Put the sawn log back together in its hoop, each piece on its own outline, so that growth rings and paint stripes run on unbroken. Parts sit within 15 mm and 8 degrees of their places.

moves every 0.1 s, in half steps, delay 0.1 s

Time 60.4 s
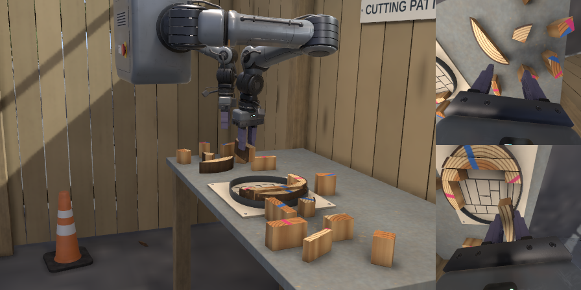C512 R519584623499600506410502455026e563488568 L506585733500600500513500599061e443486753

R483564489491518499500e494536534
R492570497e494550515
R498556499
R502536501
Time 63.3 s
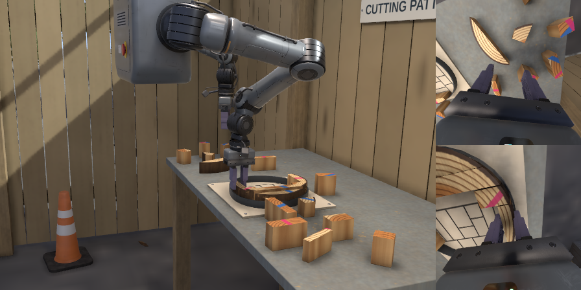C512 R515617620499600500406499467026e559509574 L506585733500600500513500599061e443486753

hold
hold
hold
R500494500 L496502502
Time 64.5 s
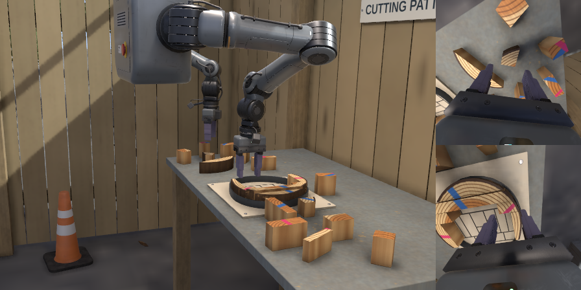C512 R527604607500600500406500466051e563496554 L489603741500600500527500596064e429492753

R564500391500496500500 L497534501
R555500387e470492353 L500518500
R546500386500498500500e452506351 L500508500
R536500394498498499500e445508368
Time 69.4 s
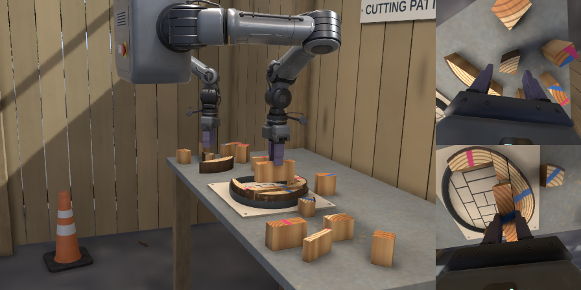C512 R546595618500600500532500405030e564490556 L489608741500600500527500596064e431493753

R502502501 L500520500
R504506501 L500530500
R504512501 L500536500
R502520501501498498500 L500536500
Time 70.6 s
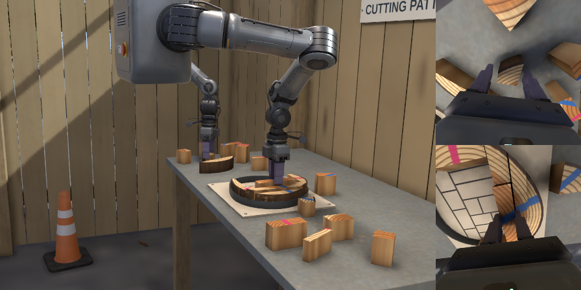C512 R546611618501600500534500406030e563501558 L488619741500600500527500596064e436498753

R500504500
R500502500
hold
hold
R500502500500500500510 L500500500500500500472
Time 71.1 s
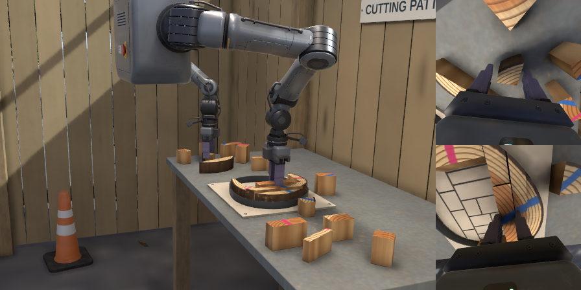C512 R547612618501600500534500406030e563500559 L488619741500600500527500596064e436498753

R500502500500500500508
hold
hold
hold
R500500500
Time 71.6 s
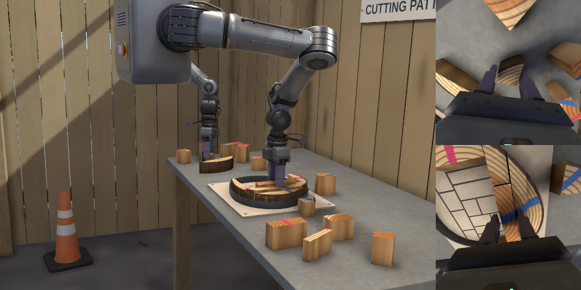C512 R547612618501600500534500406040e563501559 L488619742500600500527500596043e436498753

hold
L500500500500500500492
R500494500 L500494500
R500480500 L501484498
R499468497 L507460493500508500500
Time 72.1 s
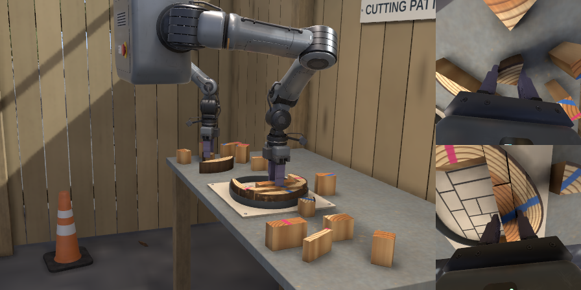C512 R547610618501600500534500406038e563499558 L488618741500600500527500596042e436497753

R501464491 L518430481500518500500
R505472475500498500500 L534420460500536500500
R509488448500494500500 L553432437499556502500
R513498417500488500500 L568456415499572502500
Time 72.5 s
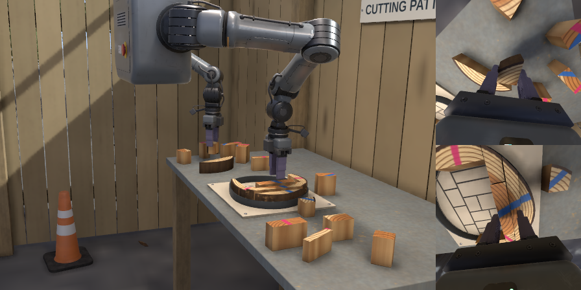C512 R547604614501600501535500406038e563496554 L494604735500600500546500589042e434494753

R517500393500486500500 L578482403500584500500e608494487
R519500377500484500500 L582498398500588500500e626496475
R516500373500484500500e464496369 L583500397500588500500e624500464
R519500373500484500500e447508365 L582500398498588499500e620498451
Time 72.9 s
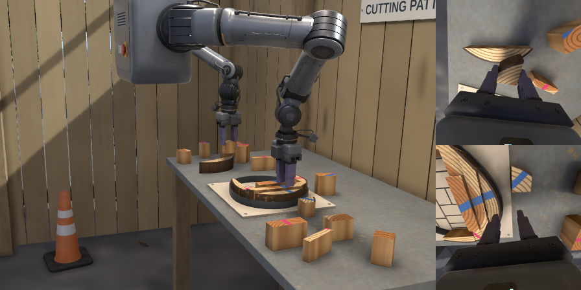C512 R551604589501600501546500411038e561493533 L511600714500600500590500543042e456492751

R518502372499482502500e433508364 L580500400498590499500
R519502370499482502500e424502380 L582498401500590500500
R520502371500484500500e415500391 L582500398500588500500
R520500371500484500500e406502397 L583500397500588500500
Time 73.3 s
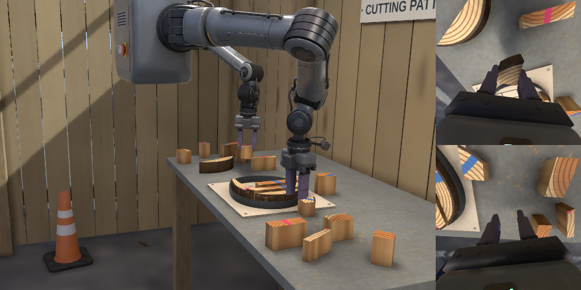C512 R556604557500600501558501418038e542494497 L532600689499600500595500467042e489491733

R519500370498482499500 L582500398498590499500
R518502374498482499500 L578500403498586499500
R517500383500484500500 L574500410501580498500
R514502401500486500500 L560504427501566498500
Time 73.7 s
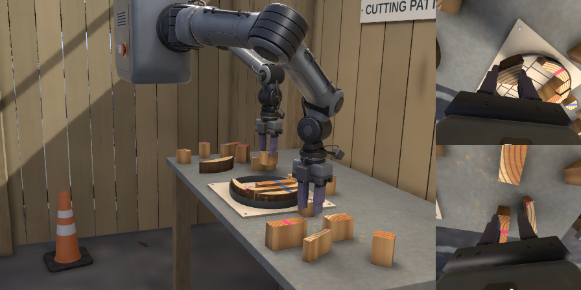C512 R560605530500600501568500427038e523493481 L549600667499600500555500416042e507490712

R511506427500490500500 L542510449498546499500
R505508460500494500500 L522510474498526499500
R503504485 L510504490500512500500
R502500497 L504502498
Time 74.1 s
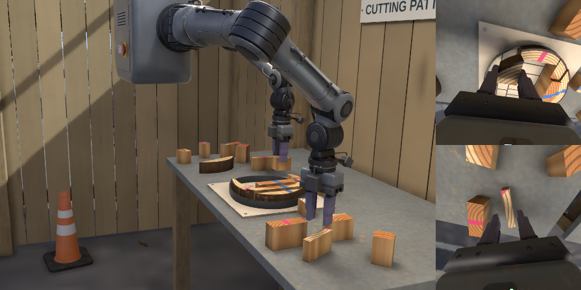C512 R561606519500600501572500430038e517493478 L555602659500600500534500406042e511491704

hold
hold
hold
R500508500 L500506500
R501518498 L502514501
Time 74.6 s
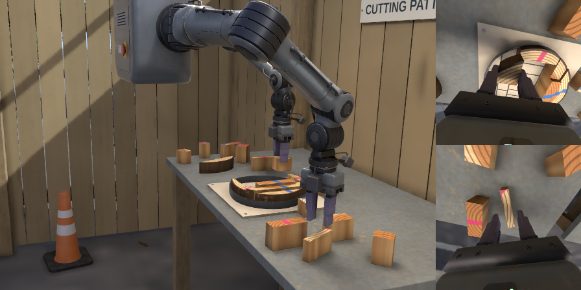C512 R561606519500600500572500430038e517493478 L555602659500600500533500406042e512492703

R501526498 L502522501501500498500
R500530500 L502526501
R498530499 L499530502
R500526500 L499534502
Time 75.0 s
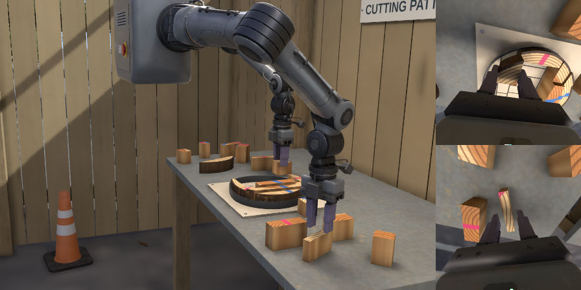C512 R562612518500600500572500430038e520494480 L556607659500600500533500406042e512496701

R502518501 L501536498
R500512500 L504534498
L506526499e506514485
L504518501
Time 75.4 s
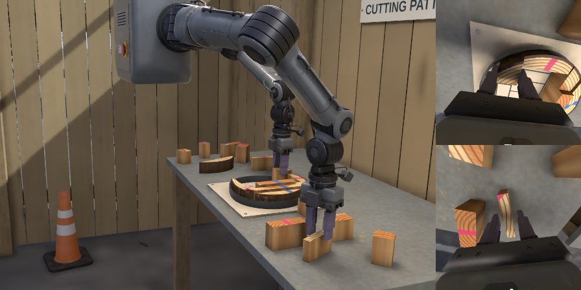C512 R562615518500600500572500430038e522495481 L556614659500600500533500406042e512500699

L502510501
hold
L500502500
hold
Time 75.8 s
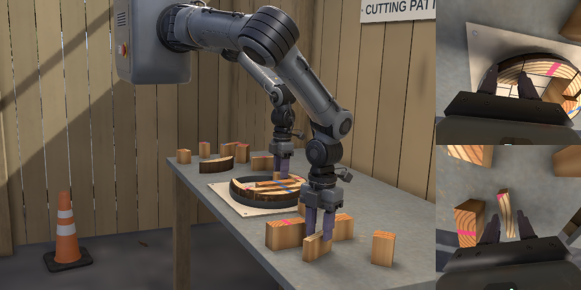C512 R562615518500600500572500430038e522495481 L556617659500600500533500406042e513501698

hold
R500500500500500500474 L500500500500500500528
hold
hold
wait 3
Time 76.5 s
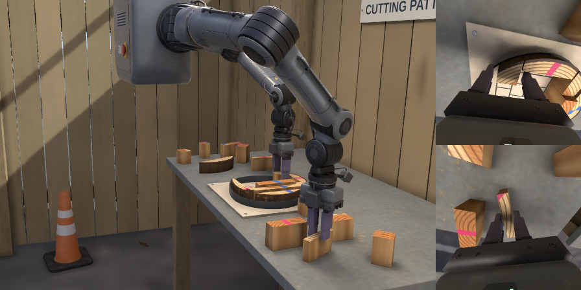C512 R562615518500600500572500430019e522495481 L556617659500600500533500406070e513501698

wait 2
R500498500500500500492 L500498500
R500490500 L500488500
R501474503500502500500 L500474500
R502444511500506500500 L496454502
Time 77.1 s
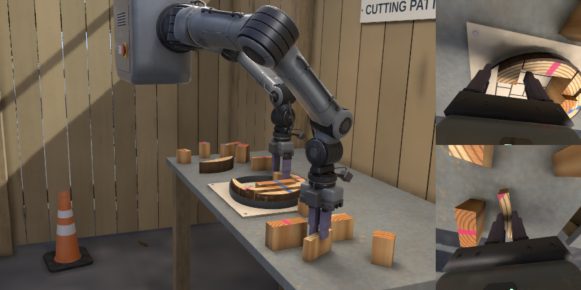C512 R561614518500600500572500430019e521495481 L556616659500600500533500406070e513500698

R499416526500512500500 L489440509500498500500
R496412555499526502500 L471456529500496500500
R494422583499540502500 L450480545499494502500
R489450609500552500500 L428494567499492502500
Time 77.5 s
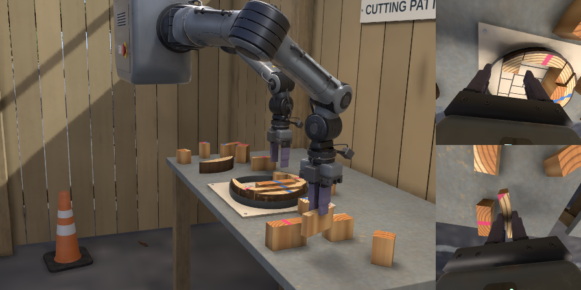C512 R561597527500600500560500420019e519492479 L552605663500600500535500406070e509492709

R483478624500560500500 L414500579500490500500e446482586
R477494630502564501500 L405502585502490501500e430492592
R475498628502564501500 L404500587500490500500e416504595
R467502626500564500500e590510591 L402502586500490500500e401510595
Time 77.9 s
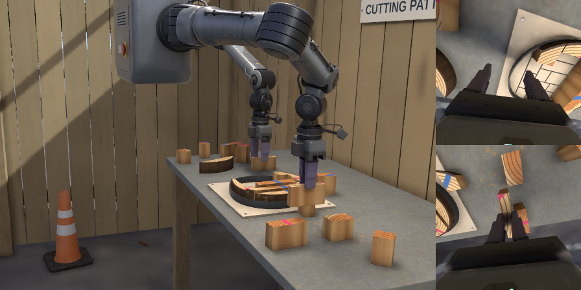C512 R557591554501600500519500402019e538493493 L533605681500600500542500409070e493491730

R460502623499566502500e585508602 L401500588499488502500e389516589
R459498620500566500500e575510610 L404498587499488502500e382510577
R455500619502566501500e566514616 L402502586500490500500e372508563
R446500618502566501500e561502631 L401502588502490501500e362510553
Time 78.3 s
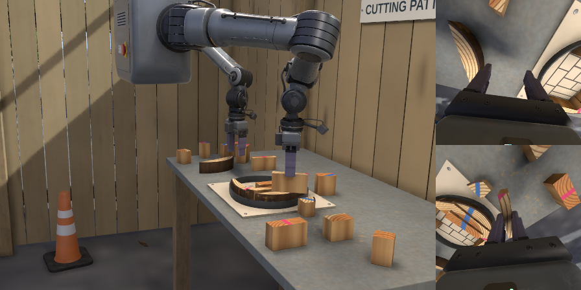C512 R548592581500600500470500405019e555495517 L511605700500600500549500413070e466493747

R443500616500566500500e552488644 L401502588502488501500
R439500614500564500500e537490649 L404502587500488500500e351508527
R434500610502564501500e521488647 L404500587500490500500
R432502604500562500500e507494643 L401500588499490502500
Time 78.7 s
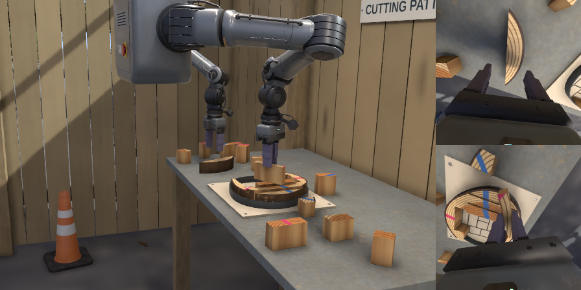C512 R535592607500600500429500430019e564493550 L489605720500600500557500418070e434494753

R434504593499558502500e494500629 L405500585500488500500
R446510572502546501500e486500602 L410500582500490500500
R462514549500530500500e488508567 L420500571500492500500
R480508525500516500500e492510533 L442500553500492500500
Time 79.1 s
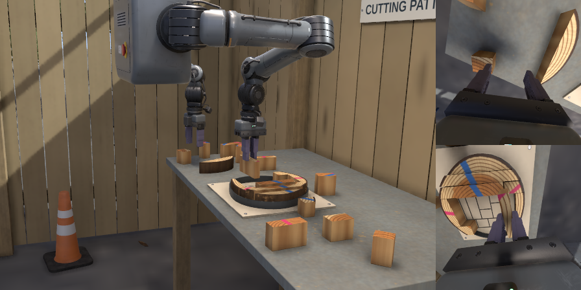C512 R522594625500600500407500462019e561494574 L469605738500600500563500422070e407493749

R494502508500508500500e498502511 L462502535
R502500501 L483502518
L494500505
hold
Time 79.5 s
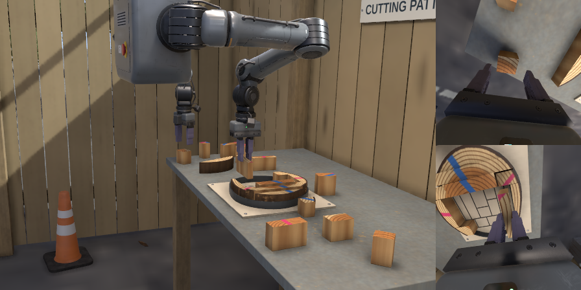C512 R520594627500600500405500467019e561494575 L461605745500600500565500424070e401492747

hold
hold
R500506500499498502500 L500510500500498500500
R498514499499498504500 L499520502
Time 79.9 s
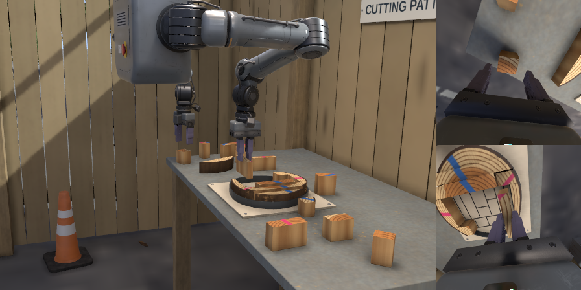C512 R520595628500600499406499467019e561494575 L461606745500600500565500424070e402492747

R498522499 L499528502
R500528500 L499534502
R500540500 L499534502
R500548500 L500528500
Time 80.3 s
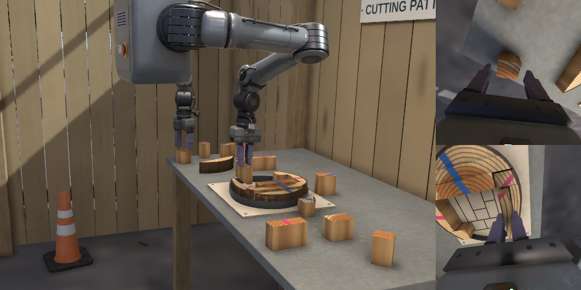C512 R520602627498600499406498467019e560499575 L461613745500600500565500424070e406493749

R499552497 L500520500
R499548497 L498512499
R498536496
R497522498
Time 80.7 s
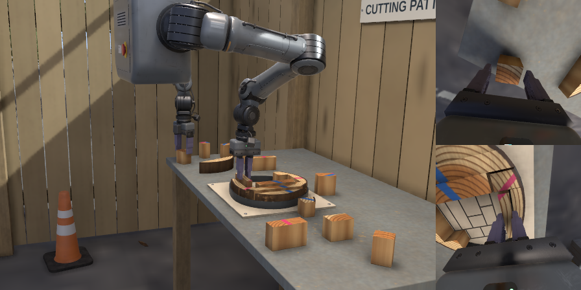C512 R520611627498600499406498467019e559505575 L461616745500600500565500424070e408494749

R498510499
R500504500 L502500501
hold
R500502500 L500500500500498500500
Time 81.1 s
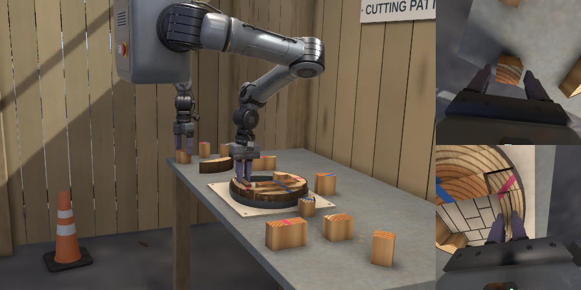C512 R520613627498600499406498467019e559507575 L461616745500600500565500424070e408494750

hold
hold
R500502500500500500540 L500500500500500500473
R500502500500500500540
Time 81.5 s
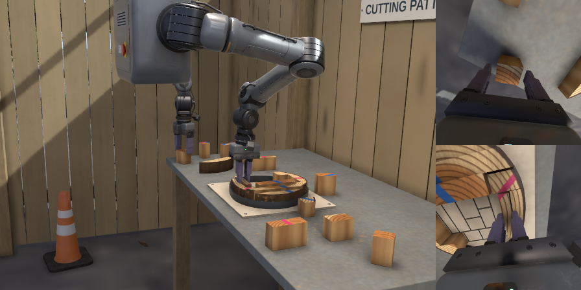C512 R520613627498600499406498467019e559507576 L461616745500600500566500425070e408494749

R500502500500500500540
R500502500500500500540
R500502500501500498540
R500500500501500498532
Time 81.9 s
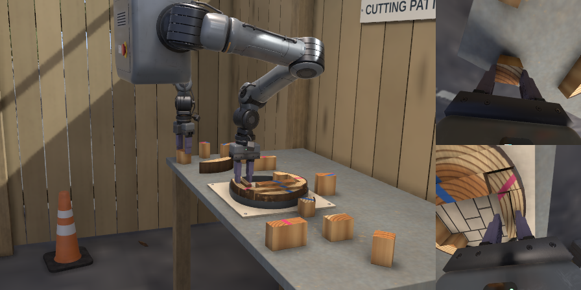C512 R520613627499600499406498467046e559507576 L461616745500600500566500425049e408494749

hold
R500500500 L500500500500500500492
Re501494503
hold
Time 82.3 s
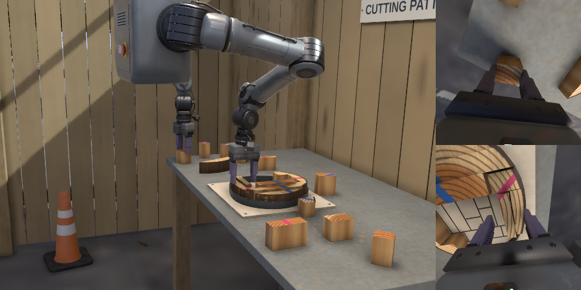C512 R520613627499600499406499467063e559507576 L461616745500600500566500425049e408494749

R500498500 L500498500
R500486500 L501488498
R503474499 L504474498
R509462494500508500500 L513446487500496500500
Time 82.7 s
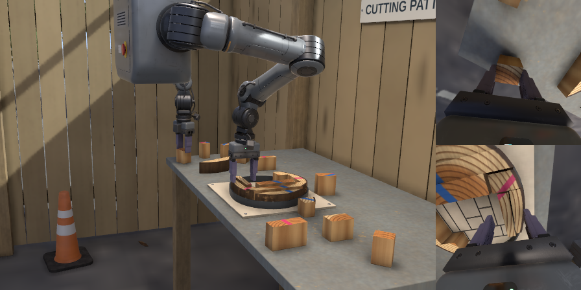C512 R520610627499600499406499467063e559505576 L461613745500600500566500425049e407493749

R517456485499518502500 L525422471500490500500
R537470467499538502500 L547424449500480500500
R558490450498558499500e514486430 L565442430500472500500
R575500437498574499500 L581468413499468502500
